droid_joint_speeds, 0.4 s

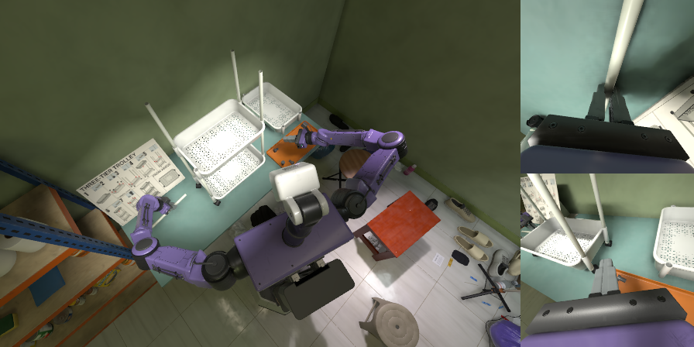R joints 121 71 24 104 36 -22 57, 556 -292 195, 63 63 -45, 71 -70 0, 0. L joints 72 54 72 58 -41 -58 -63, 560 416 16, 13 -31 -94, 92 39 0, 13. Torso joints 827. Base. Camera -36 136 1259, 40 -18 -90, -45 -89 -2

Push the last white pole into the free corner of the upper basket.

[0.01, 0.01, -0.01, 0.01, -0.01, 0.00, 0.00, 1.00, 0.25, 0.18, -0.08, 0.30, -0.09, -0.11, 0.25, 1.00, 0.000, 0.000, 0.000, 0.000]
